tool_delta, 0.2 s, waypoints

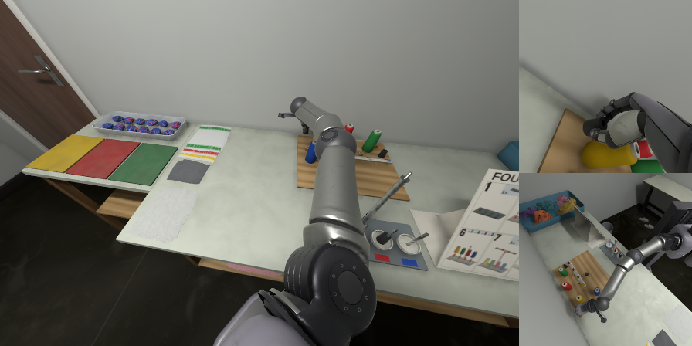R 222 479 705, 20 98 7, 50 -16 85, 17, tips 13 24 105, 20 53 106, 6 54 105, -8 36 47. Base. Head -45 49. Camera 564, 0 75 66, 100 0 0

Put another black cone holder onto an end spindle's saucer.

R496505474500500500485t501511497i500493498m500496499r500500500
